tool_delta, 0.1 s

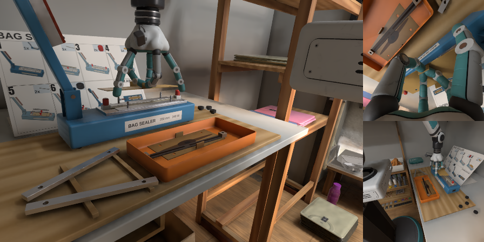R -83 116 571, 0 100 -1, -57 1 82, 2, tips 0 -7 132, 89 -29 145, 6 8 133, -6 8 133, -90 -29 145. Base. Camera 264, 2 33 94, 100 -6 0

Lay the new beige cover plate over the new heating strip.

R471529513500499491498t500511490i500500500m492489488r508490490l500499500 B500500500
